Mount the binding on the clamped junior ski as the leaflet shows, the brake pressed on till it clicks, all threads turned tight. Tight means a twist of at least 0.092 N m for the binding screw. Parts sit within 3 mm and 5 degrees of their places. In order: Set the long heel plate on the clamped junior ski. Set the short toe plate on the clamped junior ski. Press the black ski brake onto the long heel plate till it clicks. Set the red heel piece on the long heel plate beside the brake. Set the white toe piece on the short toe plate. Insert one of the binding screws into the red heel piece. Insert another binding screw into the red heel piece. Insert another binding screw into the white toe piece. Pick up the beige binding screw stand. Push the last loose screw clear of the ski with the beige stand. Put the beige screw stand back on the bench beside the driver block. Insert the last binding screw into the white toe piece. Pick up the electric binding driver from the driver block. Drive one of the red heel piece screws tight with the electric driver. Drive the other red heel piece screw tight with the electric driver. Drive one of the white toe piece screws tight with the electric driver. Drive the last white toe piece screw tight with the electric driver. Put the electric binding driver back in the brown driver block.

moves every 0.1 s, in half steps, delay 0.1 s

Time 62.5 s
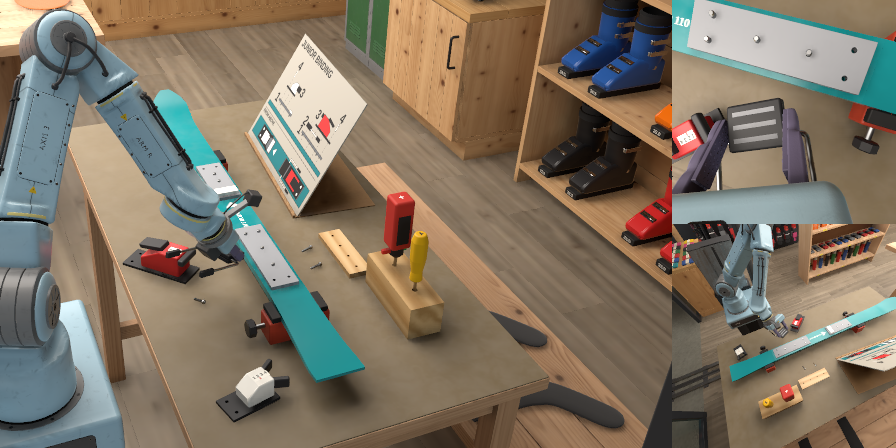C533 R468739587530582548585500447053e402633573

R505492546512440496500e556506495
R508490547513440498500e556514501
R507490550516438498500e549530516
R508490547517440500500e550536520
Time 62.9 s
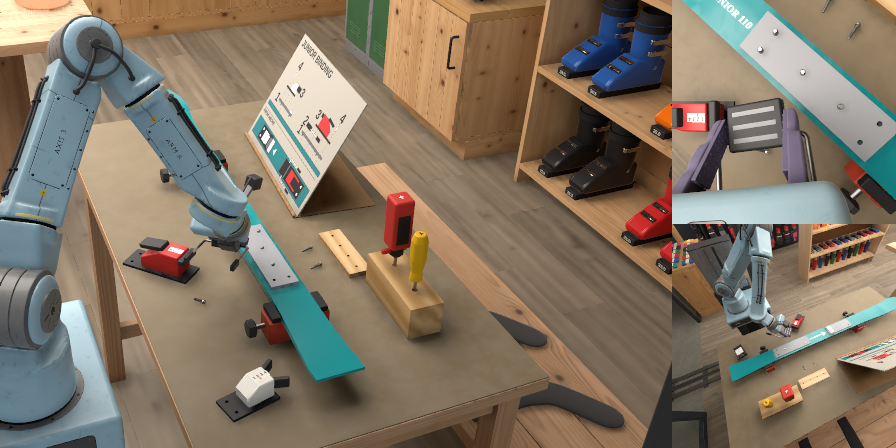C533 R469737598506576564599500490053e412636574

R506492545518440501500e550540523
R507492542518444501500e550540520
R504494539517450502500e543542520
R503494528512464503500e527538520
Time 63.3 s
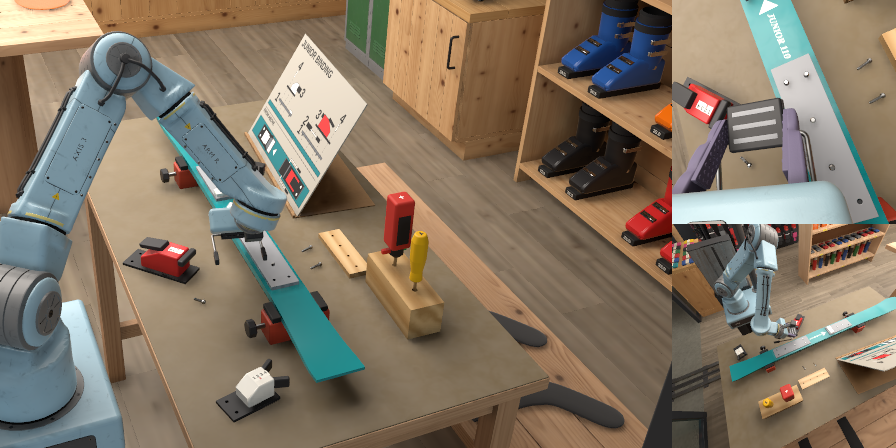C533 R470735608475567570594500534053e422645578

R502496519510476503500e516532518
R502498509504488502500
hold
hold
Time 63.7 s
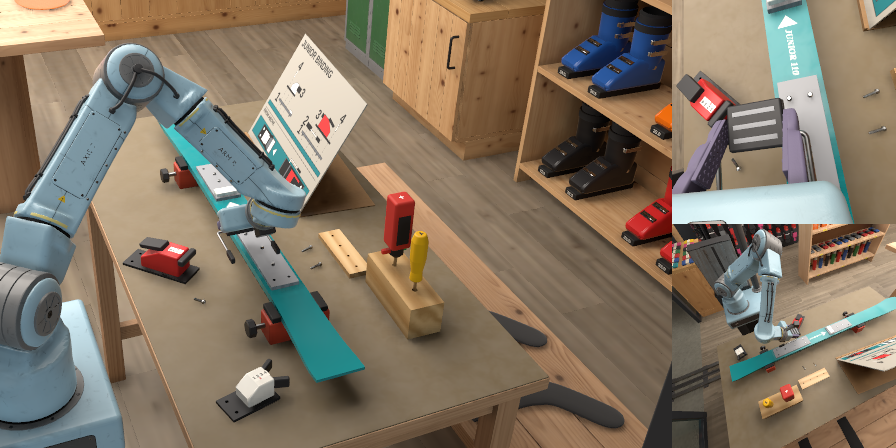C533 R471734609468564570591500541053e424649580

hold
hold
hold
R498500501
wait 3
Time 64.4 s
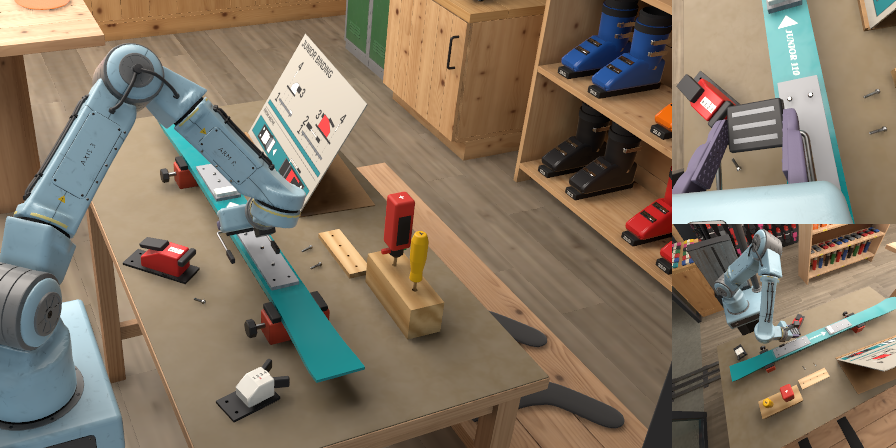C533 R470735609469564570591500541053e424649581

R506504511
R512512526
R520520540500498500500
R525524546e506548528
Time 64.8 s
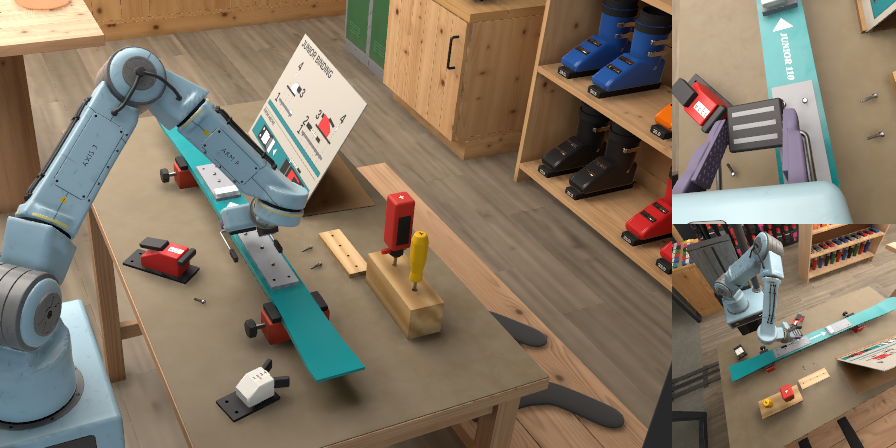C533 R473737614468564569591500542053e426652582

R522524543e503548528
R516522535
R510522520
R505524506
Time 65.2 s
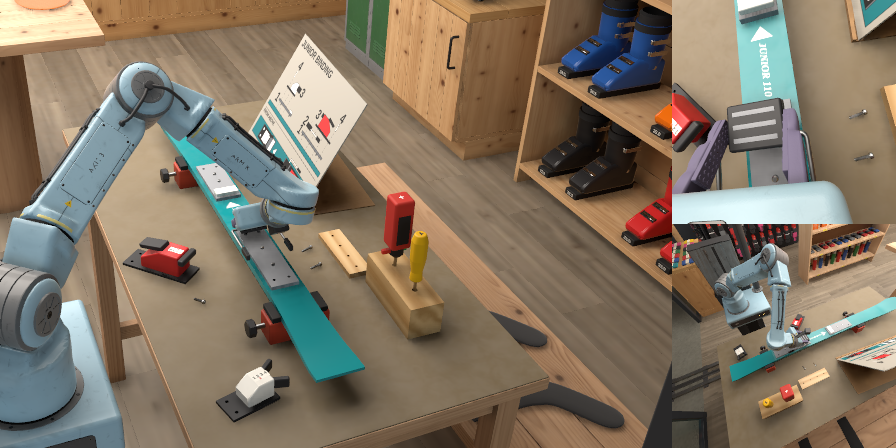C533 R477742622468565569591500542053e427661587

R501520502
R500514500
R500512500
R500512500
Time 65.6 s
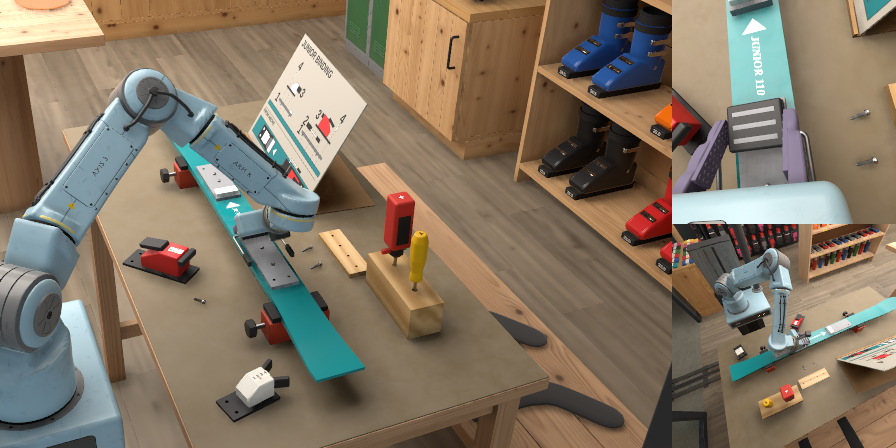C533 R477746622468564569591501542053e428663588

R500512500
R500516500
R500520500
R500522500
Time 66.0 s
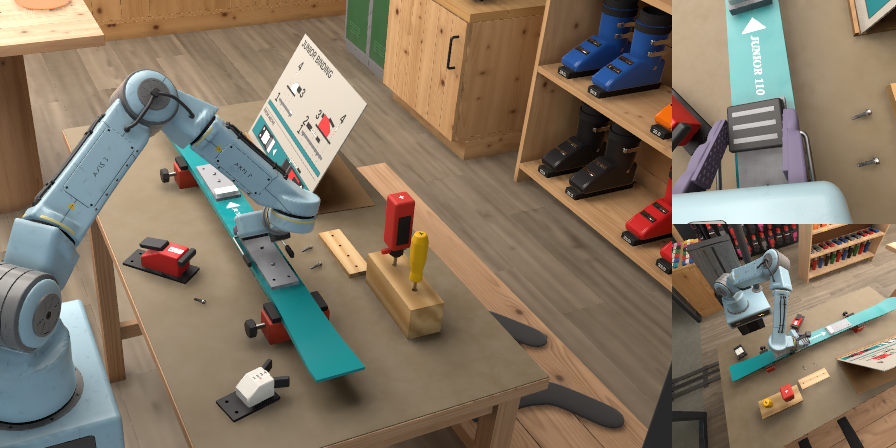C533 R477746622467564570591501542053e429664588

R500522500
hold
R499518498
R499514498
R499508498
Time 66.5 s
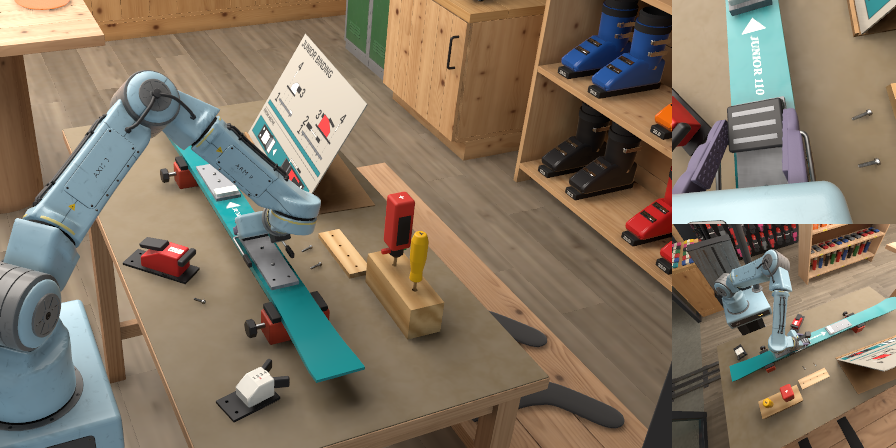C533 R477746622467563570591501542053e429664587

R500504500
R500502500
R500500500
hold
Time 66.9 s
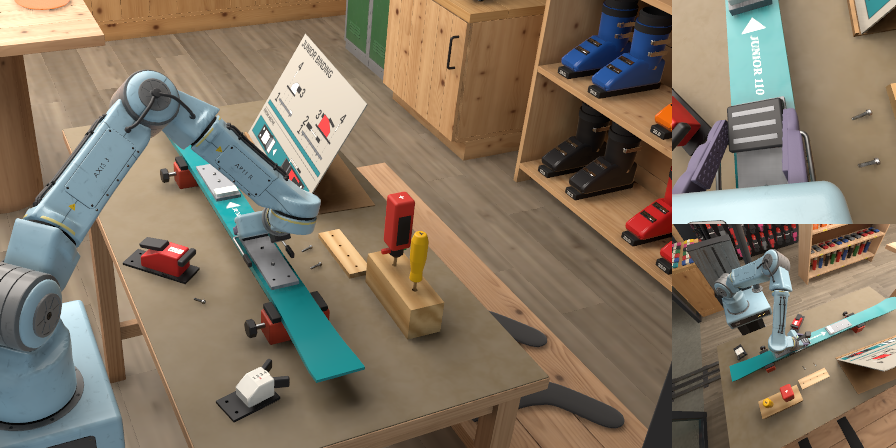C533 R477746622467564570591501542053e428664588

hold
R500500500499500498510
hold
hold
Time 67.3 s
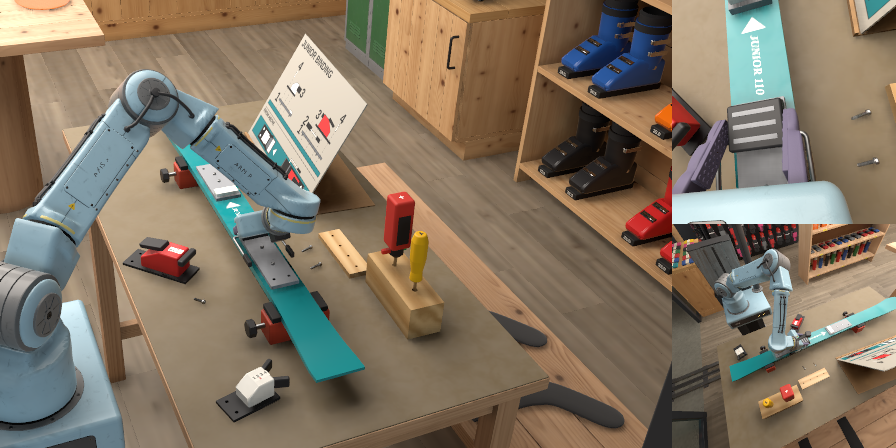C533 R477746622468564570591500542060e428663588

hold
R500500500500500500507
R504500502
R504492502
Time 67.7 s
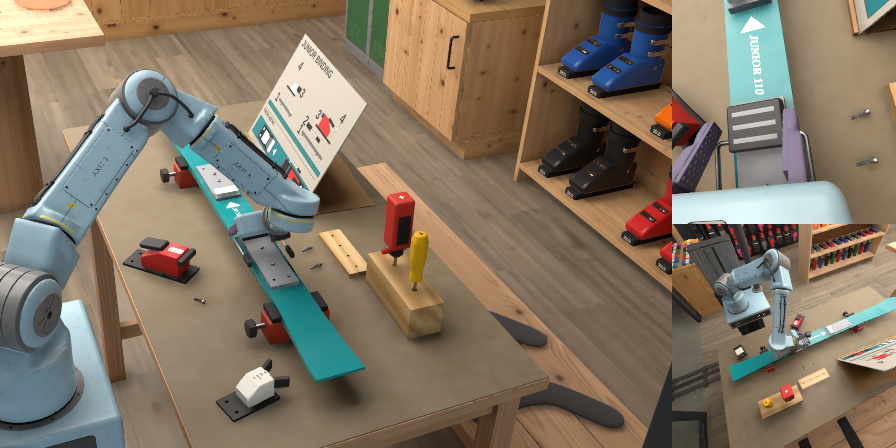C533 R477746622468565569591500542071e428664588

R503474500
R494456499500506500500
R485446496500520500500
R475454496497536500494
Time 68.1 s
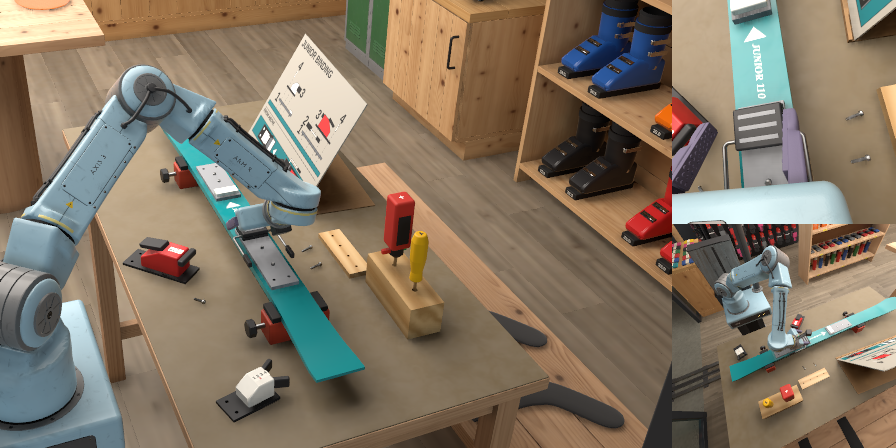C533 R477739622471565571592500538071e423657586

R467478492494550499500
R463496490494558499493
R460502487494560499500
R460500487496560501500e392480499
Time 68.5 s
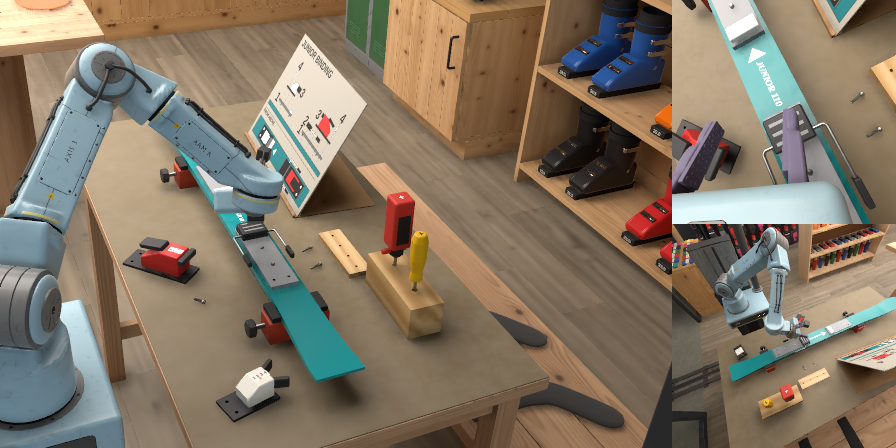C533 R470735620499567574600500501063e402650587

R460502487496560501500e392486493
R459502486494562502500
R458502484494560502500
R458502484495560504500
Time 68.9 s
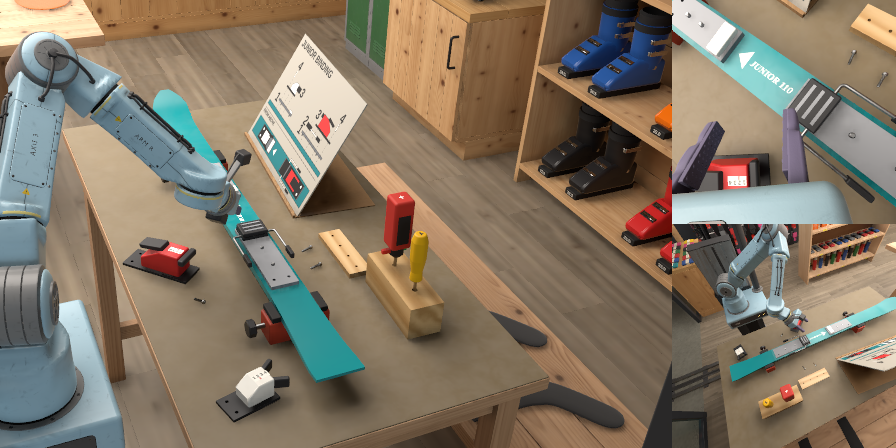C533 R461735617530570565590501457063e378648585

R458502484497560502500
R456502485497560502500
R458502484495558504500
R461502484496556505500
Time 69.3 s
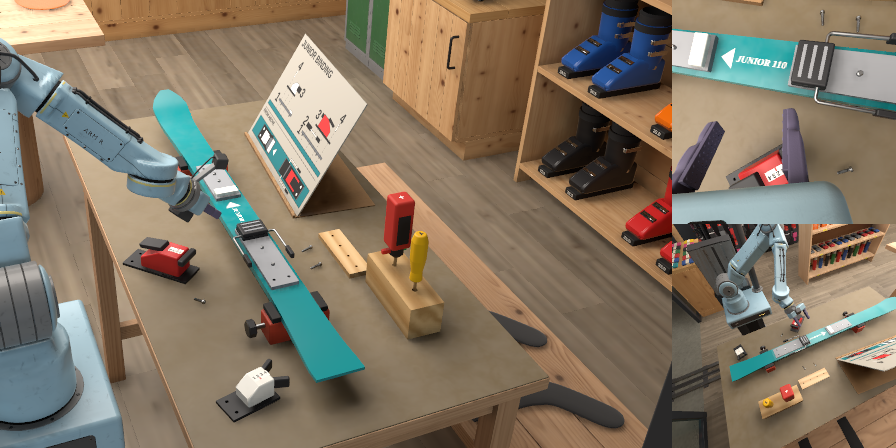C533 R452735613553572544563501423063e361647578

R459502486498554504500
R458502487498554504500
R459500486498556504500
R457498482496558505500e529466478
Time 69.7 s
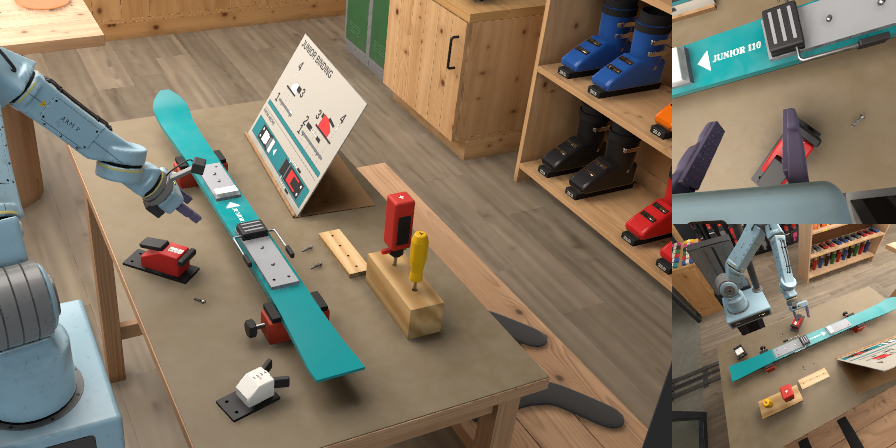C533 R443735609564575519527501404063e362637571

R451500482498560507500
R448502481499560506500e493502500
R452502483499558506500e475516506
R456504485499550506500e468524511
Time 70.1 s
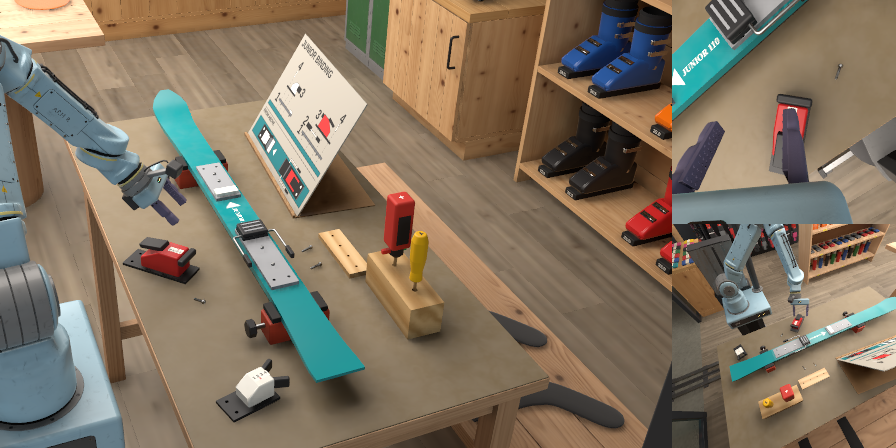C533 R433735605563577490483501401063e361637570

R471512492501532504500e475526514
R486518495501518502500e484524515
R495514496500508500500e493516510
Re498506504
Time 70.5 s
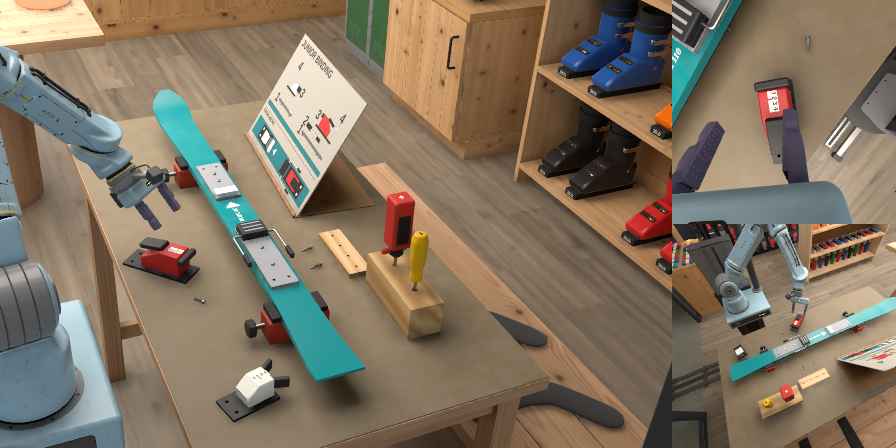C533 R427738603557579477462500408063e358641572

hold
hold
R501514502
R502528499
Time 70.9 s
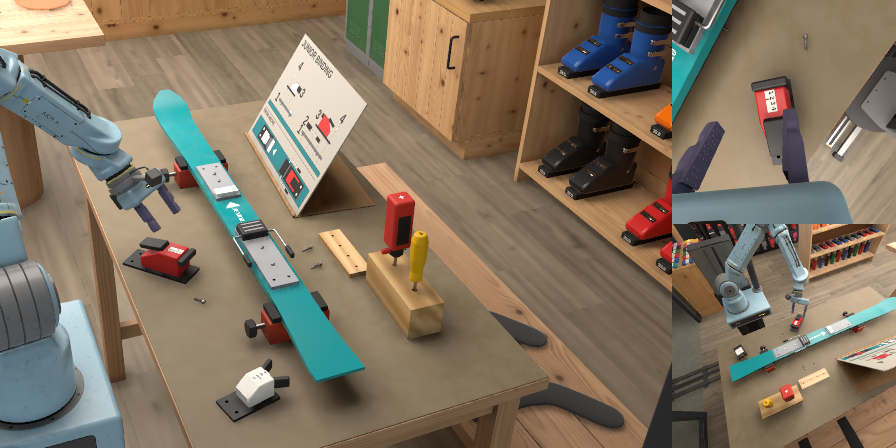C533 R427739603557579477462500408063e357642573

R500544497498502501500
R499554496e492540529
R502556499e484548529
R500552500e488544527
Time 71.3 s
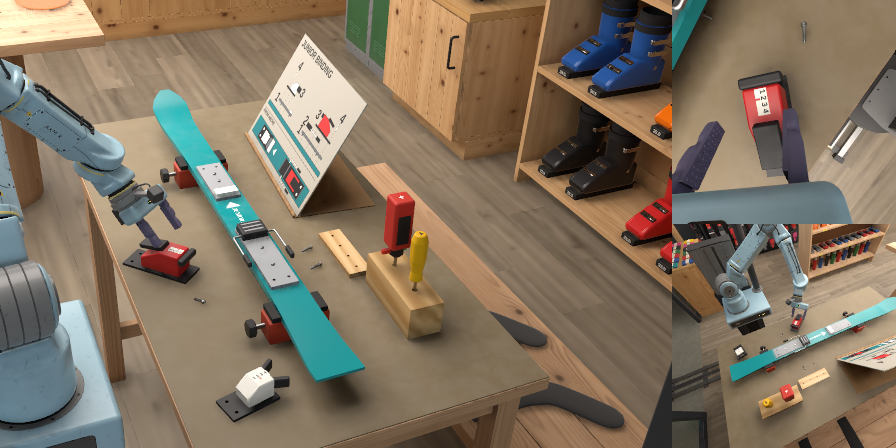C533 R427751603557579475461499408063e356650579

R500542500
R500530500
R501522502
R502516503
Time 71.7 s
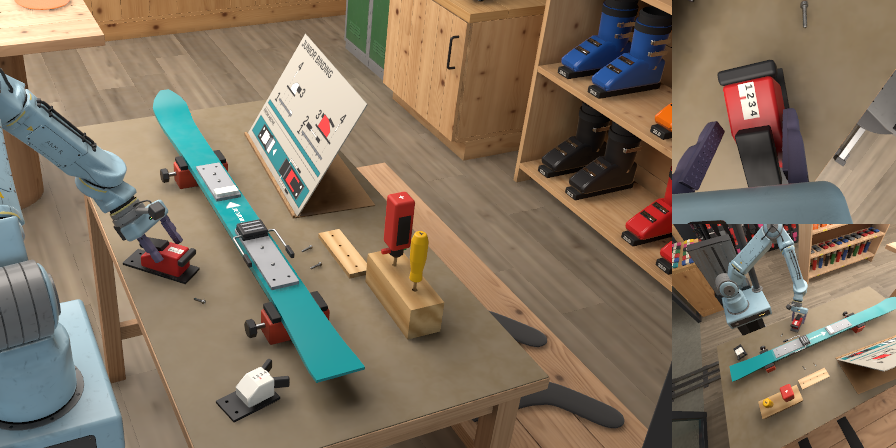C533 R428757603557579476461499408063e355656582

R501510504
hold
R500502500
R502502499500500500460
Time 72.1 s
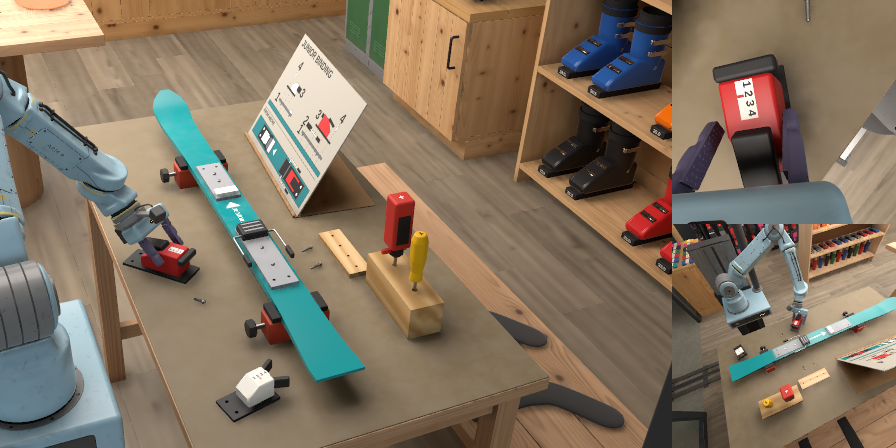C533 R428758603557579476461500408063e355657583

R500502500500500500460
R500500500500500500460
R500500500500500500460
R500500500500500500490
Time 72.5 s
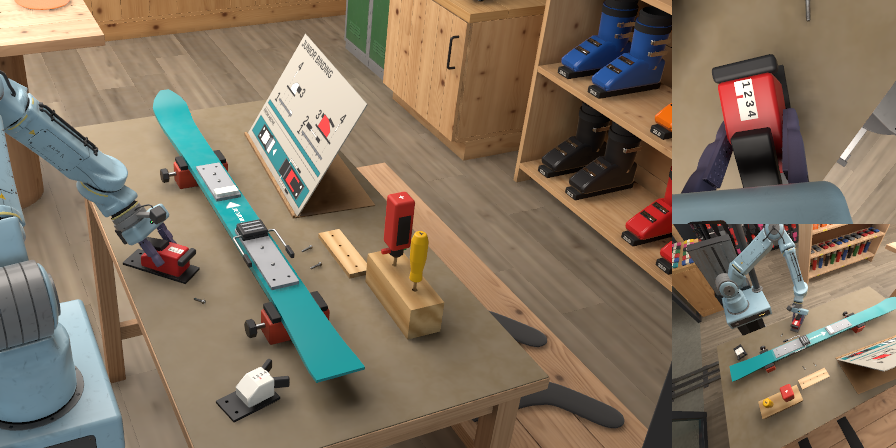C533 R428759603557579476461500408046e355657583

R500500500500500500490
R500500500500500500490
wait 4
R500480500
R500458500
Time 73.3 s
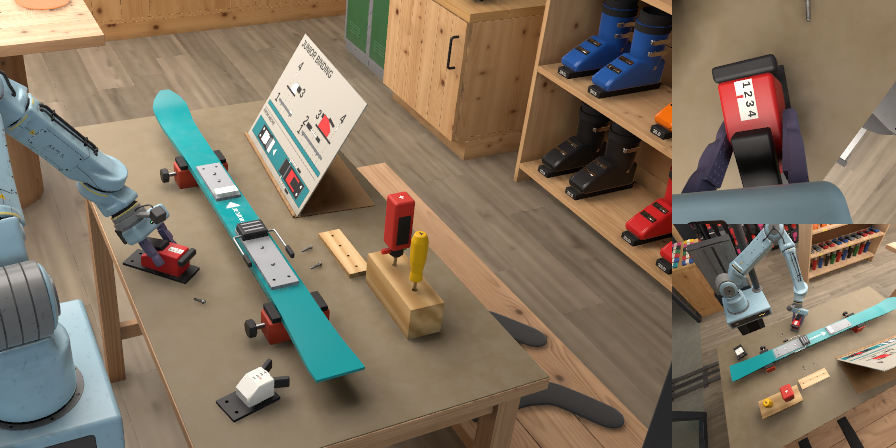C533 R428758603556579476461499408045e355656583

R502432499
R504412499500494500500
R519412496500476500500
R537426492502456499500
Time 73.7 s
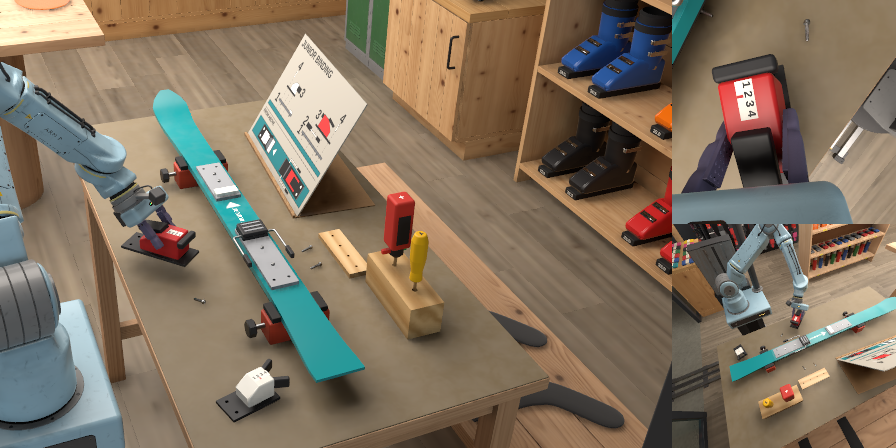C533 R429743603557579478465500406045e356643574

R547456490502444499500
R550480490499440498500
R551492492499436498500
R550492490502436499500
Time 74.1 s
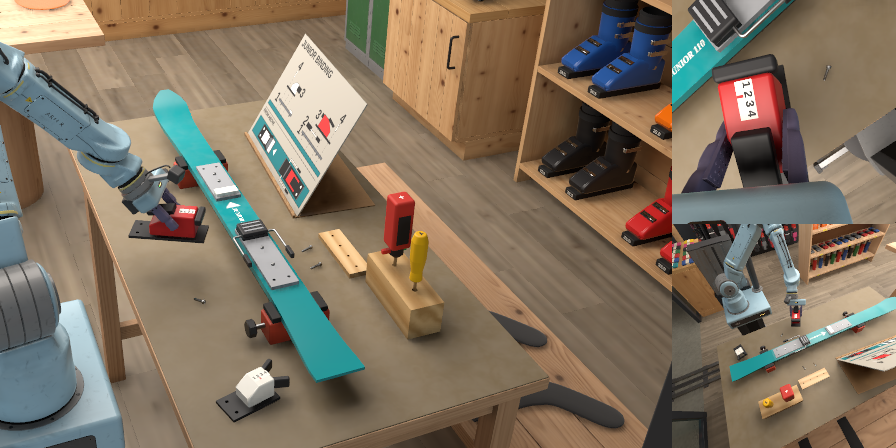C533 R439735601561579503506499400045e362634568

R549492488502436499500
R546494488500438500500
R548494487500436500500
R548492487502438499500e581484502
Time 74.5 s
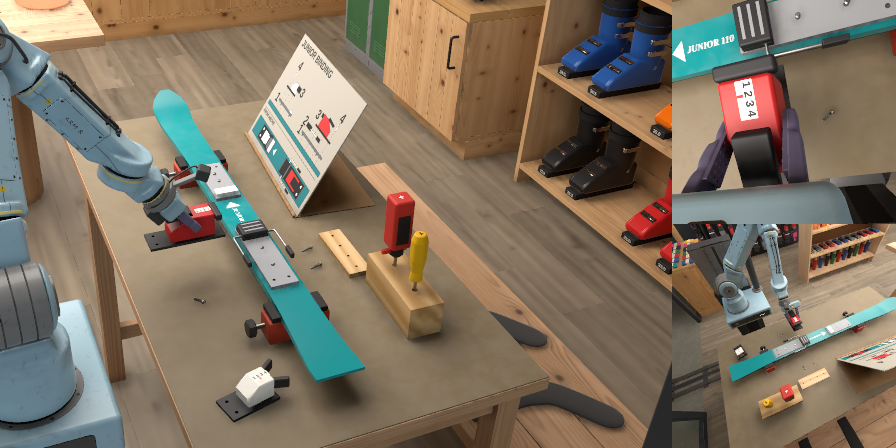C533 R449734599553579531552499415045e373631568

R546492488502438499500e593484501
R548492487500436500500
R546494485501438502500
R545494486501438502500
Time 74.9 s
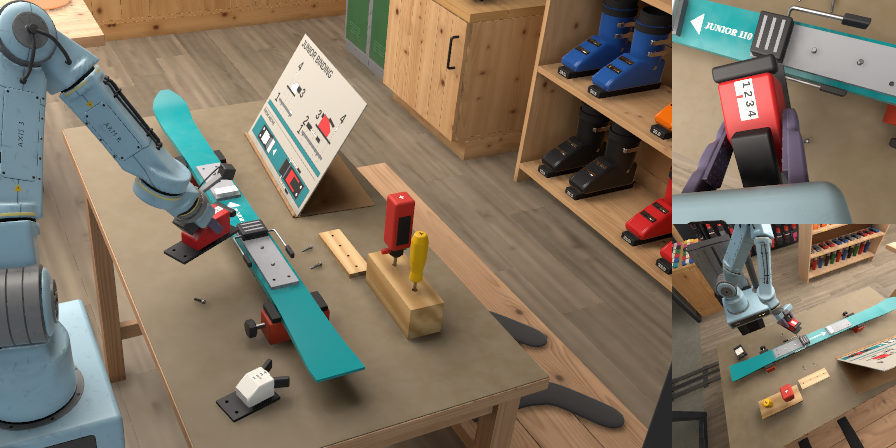C533 R460732596529579554588500453045e394628568

R545492486500438500500
R545492484500438500500e594510495
R547494482500436500500e594516495
R547494482500438500500e582528506
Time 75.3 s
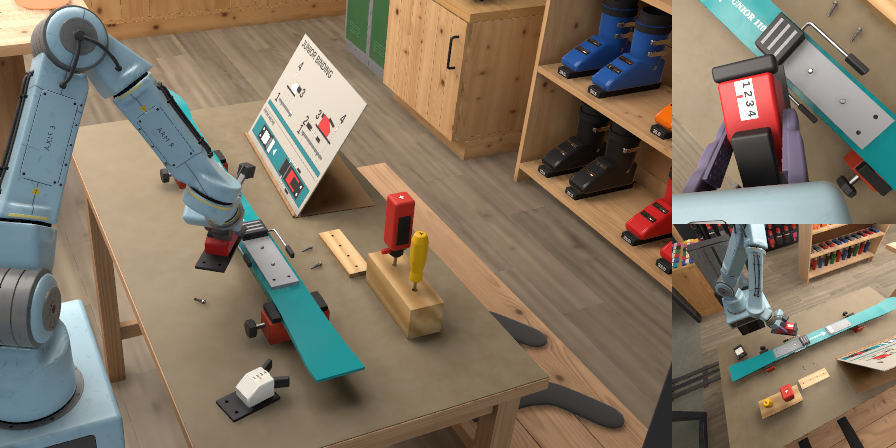C533 R469731592501579562600500498045e413630567

R542494483500442500500e566538515
R536496485500448500500
R529496486500460500500e543530510
R520496490500472500500e526526515
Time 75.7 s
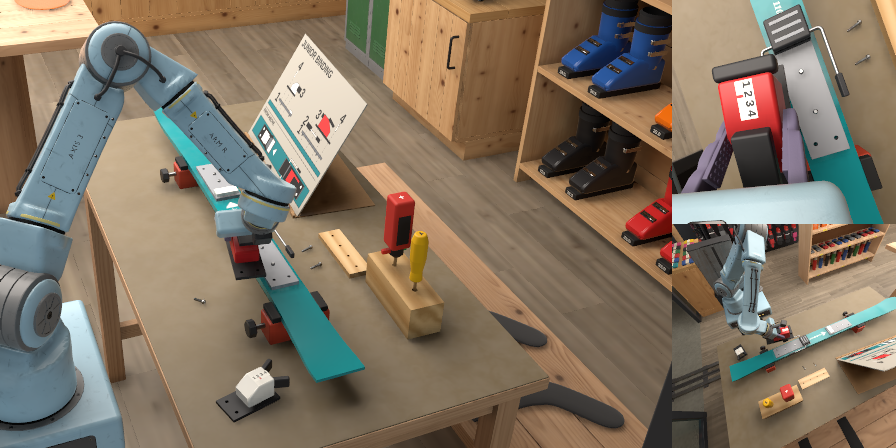C533 R477730589478579558593500536045e426638570

R509498496500486500500e511516512
hold
hold
hold
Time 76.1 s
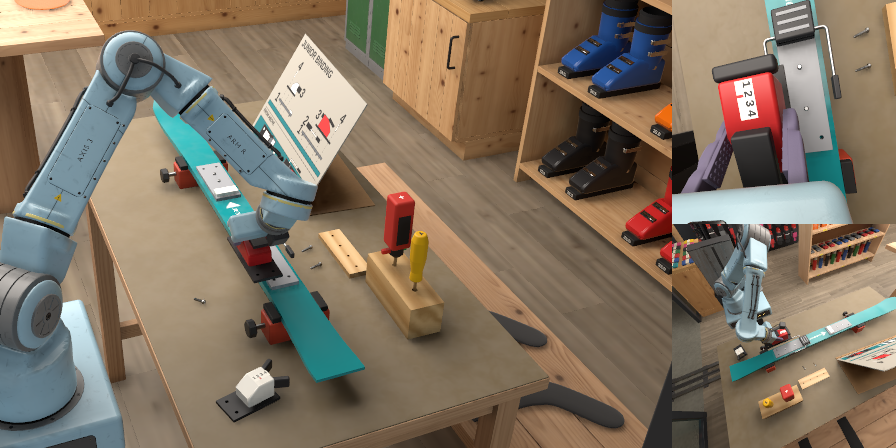C533 R478730588474579556591500542045e427640571

R505504514
R513510528
R523516540
R525520546497500500500e510536527
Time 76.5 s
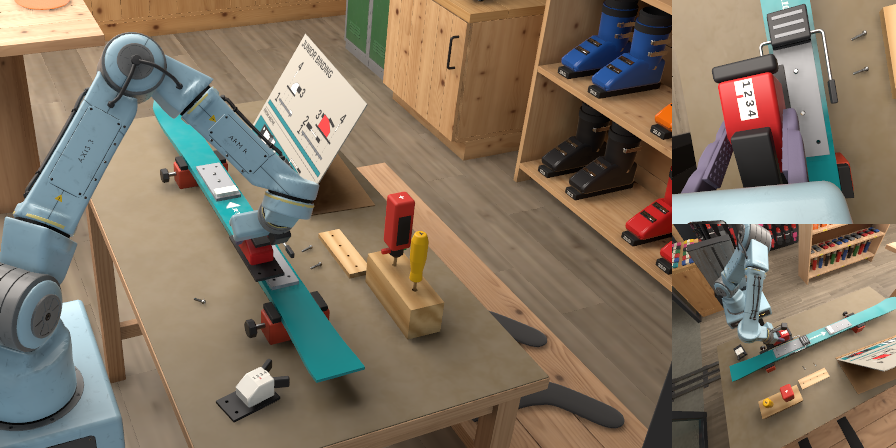C533 R481732594474579556591500542045e429643573

R524520545e504542532
R518520537e505536526
R513520520
R505522506
